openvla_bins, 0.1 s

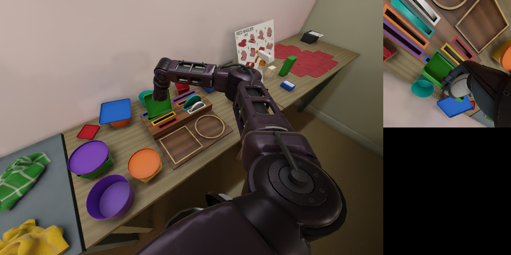R -166 -171 671, -57 -29 77, 15 88 45, 0, tips 12 34 104, 19 44 105, 4 46 105, -8 36 47, -18 35 43. Base. Head -36 53. Camera 627, 0 -60 -80

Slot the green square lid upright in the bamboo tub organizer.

129 130 128 132 127 129 1 128 128 128 128 128 128 128 128 128 128 128 128 128 128 128 128 128 128 128 128
